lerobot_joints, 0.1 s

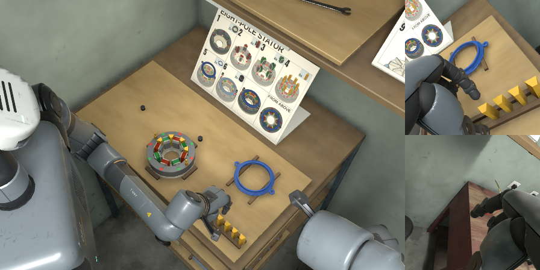R joints 62 84 -34 104 -100 82 -145, 555 -243 494, 0 0 -100, 100 0 0, 71, tips 17 -13 122, 29 105 124, 6 44 75, -13 40 67. L joints 10 24 -60 112 -16 -100 95, 426 70 100, -1 -1 -100, -83 -56 1, 22, tips 17 -20 124, 26 -72 125, 6 -44 75, -13 -40 67. Torso joints 861. Base. Camera 241 -393 1200, 17 55 -82, 95 -31 -1
{"right_j1.pos": 62.5, "right_j2.pos": 84.3, "right_j3.pos": -33.9, "right_j4.pos": 103.9, "right_j5.pos": -99.6, "right_j6.pos": 82.0, "right_j7.pos": -145.0, "right_grip.pos": 74, "right_thumb_x.pos": 16.8, "right_thumb_y.pos": -13.0, "right_thumb_z.pos": 121.8, "right_index_x.pos": 29.0, "right_index_y.pos": 104.9, "right_index_z.pos": 123.5, "right_middle_x.pos": 5.6, "right_middle_y.pos": 44.1, "right_middle_z.pos": 75.4, "right_ring_x.pos": -13.1, "right_ring_y.pos": 39.8, "right_ring_z.pos": 67.3, "left_j1.pos": 10.2, "left_j2.pos": 24.1, "left_j3.pos": -60.4, "left_j4.pos": 112.2, "left_j5.pos": -15.9, "left_j6.pos": -99.6, "left_j7.pos": 95.3, "left_grip.pos": 23, "left_thumb_x.pos": 16.7, "left_thumb_y.pos": -19.9, "left_thumb_z.pos": 123.8, "left_index_x.pos": 25.8, "left_index_y.pos": -72.1, "left_index_z.pos": 125.1, "left_middle_x.pos": 5.6, "left_middle_y.pos": -44.0, "left_middle_z.pos": 74.8, "left_ring_x.pos": -13.1, "left_ring_y.pos": -40.5, "left_ring_z.pos": 66.6, "t1.pos": 860.7, "forward.pos": 0.0, "left.pos": 0.0, "turn_left.pos": 0.0}

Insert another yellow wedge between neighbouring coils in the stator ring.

{"right_j1.pos": 62.6, "right_j2.pos": 84.2, "right_j3.pos": -33.9, "right_j4.pos": 103.9, "right_j5.pos": -99.6, "right_j6.pos": 82.1, "right_j7.pos": -145.0, "right_grip.pos": 74, "right_thumb_x.pos": 16.8, "right_thumb_y.pos": -12.7, "right_thumb_z.pos": 121.9, "right_index_x.pos": 29.1, "right_index_y.pos": 104.9, "right_index_z.pos": 123.5, "right_middle_x.pos": 5.6, "right_middle_y.pos": 44.1, "right_middle_z.pos": 75.3, "right_ring_x.pos": -13.1, "right_ring_y.pos": 39.7, "right_ring_z.pos": 67.6, "left_j1.pos": 10.7, "left_j2.pos": 16.5, "left_j3.pos": -58.8, "left_j4.pos": 106.0, "left_j5.pos": -18.0, "left_j6.pos": -107.6, "left_j7.pos": 102.9, "left_grip.pos": 23, "left_thumb_x.pos": 16.8, "left_thumb_y.pos": -19.8, "left_thumb_z.pos": 123.8, "left_index_x.pos": 25.5, "left_index_y.pos": -72.1, "left_index_z.pos": 125.1, "left_middle_x.pos": 5.6, "left_middle_y.pos": -43.9, "left_middle_z.pos": 74.2, "left_ring_x.pos": -13.3, "left_ring_y.pos": -40.5, "left_ring_z.pos": 66.7, "t1.pos": 860.4, "forward.pos": 0.0, "left.pos": 0.0, "turn_left.pos": 0.0}
